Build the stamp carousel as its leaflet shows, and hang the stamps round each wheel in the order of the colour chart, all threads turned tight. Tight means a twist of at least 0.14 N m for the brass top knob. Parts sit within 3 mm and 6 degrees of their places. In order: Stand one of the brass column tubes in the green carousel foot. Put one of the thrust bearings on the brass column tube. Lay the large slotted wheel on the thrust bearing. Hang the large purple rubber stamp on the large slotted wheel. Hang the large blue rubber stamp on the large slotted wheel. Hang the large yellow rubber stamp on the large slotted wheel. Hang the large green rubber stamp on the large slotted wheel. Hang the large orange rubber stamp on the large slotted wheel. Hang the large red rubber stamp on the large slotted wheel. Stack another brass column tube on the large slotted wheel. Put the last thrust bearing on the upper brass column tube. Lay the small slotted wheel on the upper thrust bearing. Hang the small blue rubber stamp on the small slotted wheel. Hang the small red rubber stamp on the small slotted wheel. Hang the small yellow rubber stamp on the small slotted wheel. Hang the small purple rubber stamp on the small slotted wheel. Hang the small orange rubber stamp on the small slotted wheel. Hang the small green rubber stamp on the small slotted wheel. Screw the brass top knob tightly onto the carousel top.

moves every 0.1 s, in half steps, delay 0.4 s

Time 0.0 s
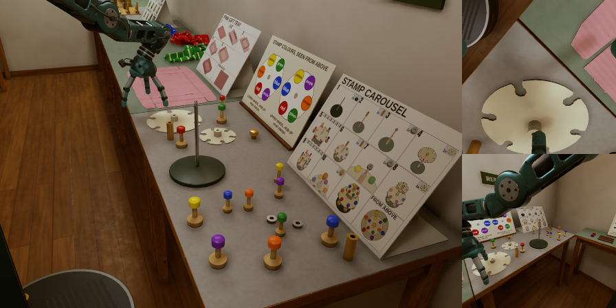C529 R425630585500600500581500558148t500416653i573542653m427542653e407550542

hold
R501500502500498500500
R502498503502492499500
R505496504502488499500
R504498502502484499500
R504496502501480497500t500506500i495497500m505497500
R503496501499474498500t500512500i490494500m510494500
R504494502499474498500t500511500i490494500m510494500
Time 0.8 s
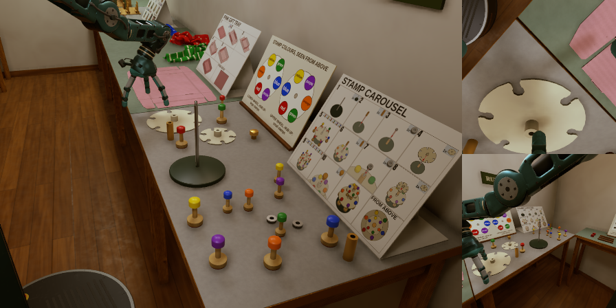C529 R425630585500600501579499561148t500416653i573542653m427542653e407550543

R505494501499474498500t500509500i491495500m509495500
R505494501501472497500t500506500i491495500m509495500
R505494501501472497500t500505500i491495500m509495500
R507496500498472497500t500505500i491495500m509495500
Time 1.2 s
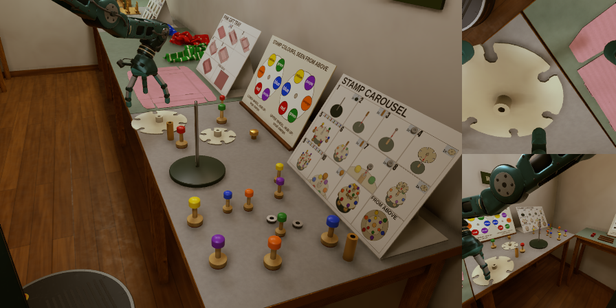C529 R426629586501600501568498573134t500425653i565538653m435538653e406548545

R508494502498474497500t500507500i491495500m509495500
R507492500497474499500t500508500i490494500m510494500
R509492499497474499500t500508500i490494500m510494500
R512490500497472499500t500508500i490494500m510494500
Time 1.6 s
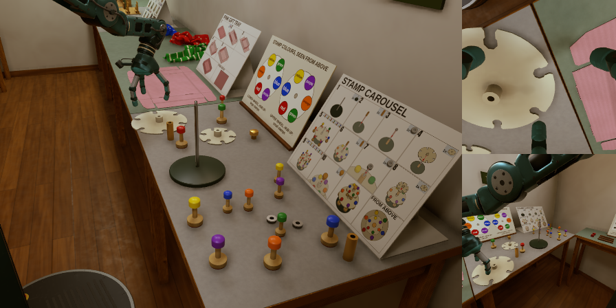C529 R427628586503600501552497586111t500433653i554531653m446531653e405547546

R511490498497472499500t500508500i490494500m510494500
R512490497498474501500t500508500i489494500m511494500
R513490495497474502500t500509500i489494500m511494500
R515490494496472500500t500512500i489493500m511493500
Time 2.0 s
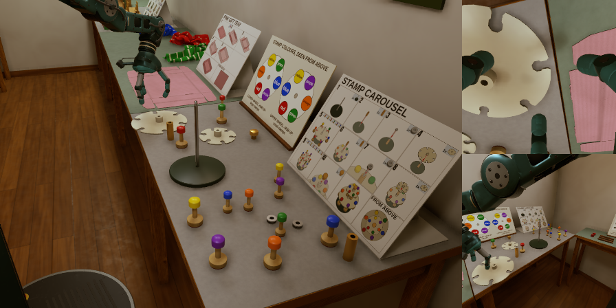C529 R429627586503600500534499594087t500443653i543525653m457525653e405544548

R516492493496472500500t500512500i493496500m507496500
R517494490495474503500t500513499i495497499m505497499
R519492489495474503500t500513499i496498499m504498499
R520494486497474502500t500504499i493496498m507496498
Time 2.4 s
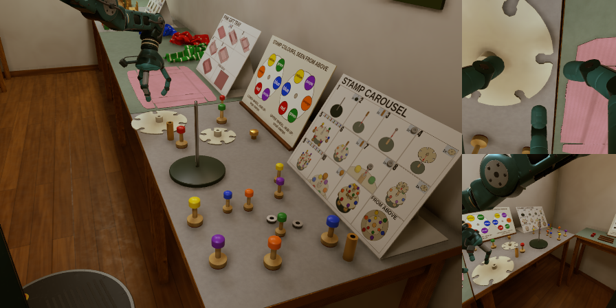C529 R432624586503600499514501599061t500454653i530517653m470517653e405543549

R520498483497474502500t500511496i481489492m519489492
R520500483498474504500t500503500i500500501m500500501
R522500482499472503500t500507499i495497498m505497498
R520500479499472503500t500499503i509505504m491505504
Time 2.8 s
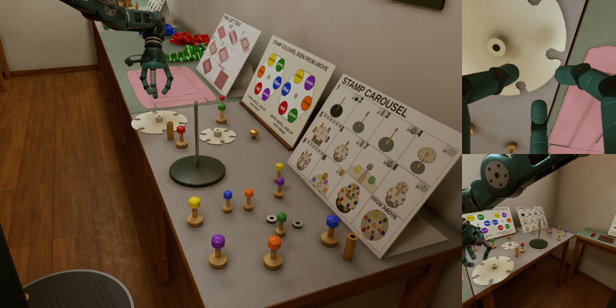C529 R436623583501600496494504600039t500470652i523513652m477513652e405544548

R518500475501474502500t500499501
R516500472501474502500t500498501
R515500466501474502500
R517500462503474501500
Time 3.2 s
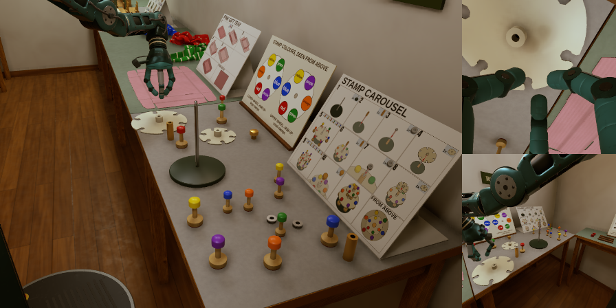C529 R440622579500600495474505596023t500476651i515509650m485509650e405549544

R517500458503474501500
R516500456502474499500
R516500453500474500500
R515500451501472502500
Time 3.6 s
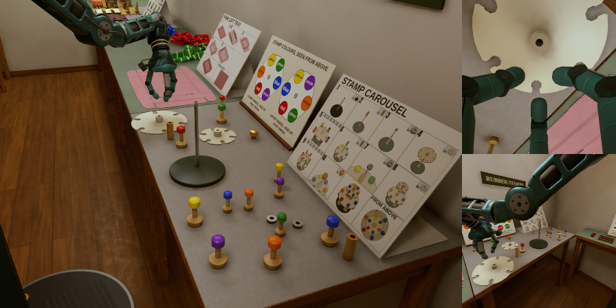C529 R444622573499600496456503590034t500474652i521512653m479512653e403558537

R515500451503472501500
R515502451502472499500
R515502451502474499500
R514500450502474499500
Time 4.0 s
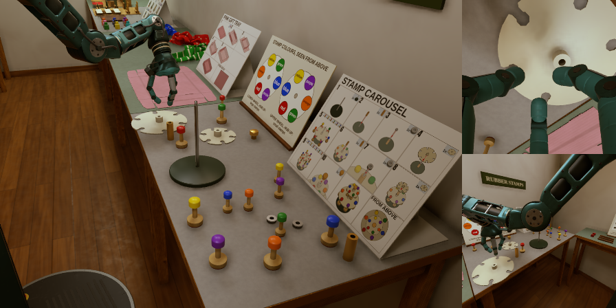C529 R447622563499600497439502579034t500474652i522512653m478512653e400567526

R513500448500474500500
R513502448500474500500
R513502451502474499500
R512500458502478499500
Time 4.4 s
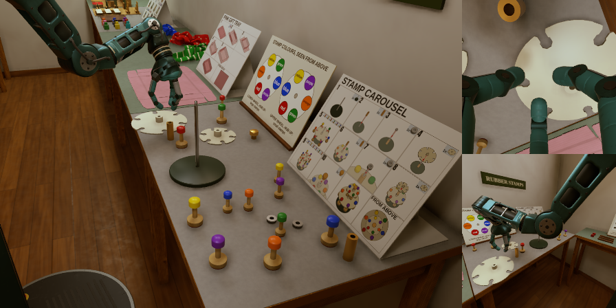C529 R450622553500600498424501565034t500474652i522512653m478512653e397574516

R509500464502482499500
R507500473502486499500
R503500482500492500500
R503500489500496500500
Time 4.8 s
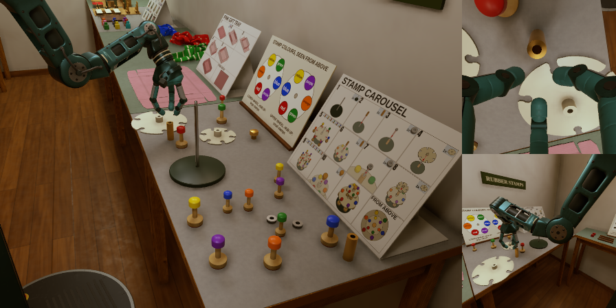C529 R453623542500600499413500549034t500474652i522512653m478512653e393578506

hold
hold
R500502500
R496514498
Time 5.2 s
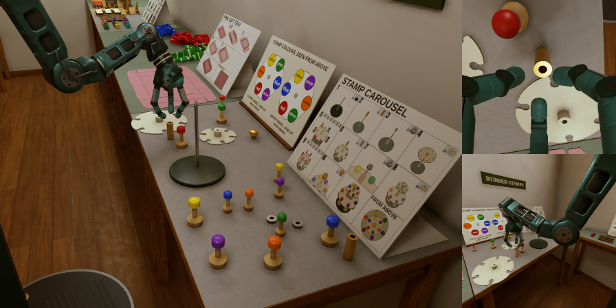C529 R454622537500600500409500542034t500474652i522512653m478512653e391580502

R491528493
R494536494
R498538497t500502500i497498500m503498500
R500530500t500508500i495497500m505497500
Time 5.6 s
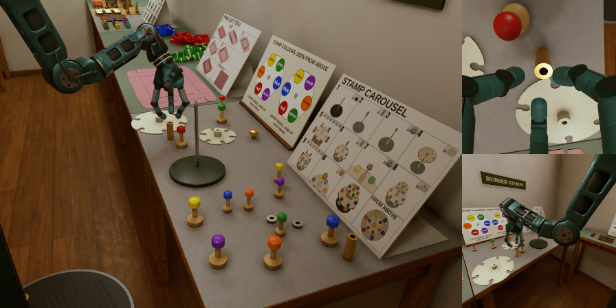C529 R454623537500600500409500541034t500474652i522512653m478512653e390580501

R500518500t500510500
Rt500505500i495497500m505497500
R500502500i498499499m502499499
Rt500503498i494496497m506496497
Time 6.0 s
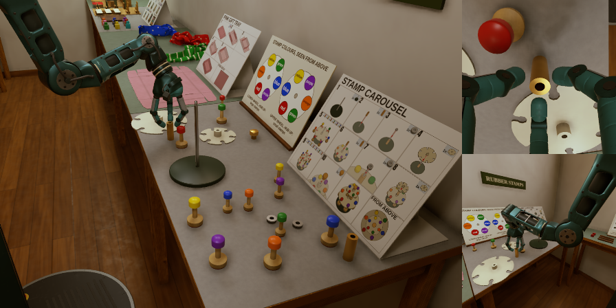C529 R453630536500600500409500541031t500476652i520512653m480512653e389581499

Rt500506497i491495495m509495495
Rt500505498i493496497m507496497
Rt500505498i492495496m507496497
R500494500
